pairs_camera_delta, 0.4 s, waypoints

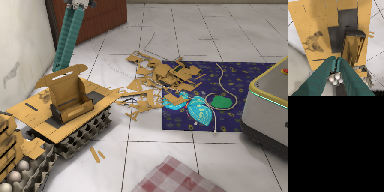R -353 -116 1107, -31 94 18, 66 34 -67, 0. Camera 855, -1 -82 -57

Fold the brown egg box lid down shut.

position x=+2 y=+33 z=-5 rotation rx=+0.5 ry=-0.2 rz=+1.2
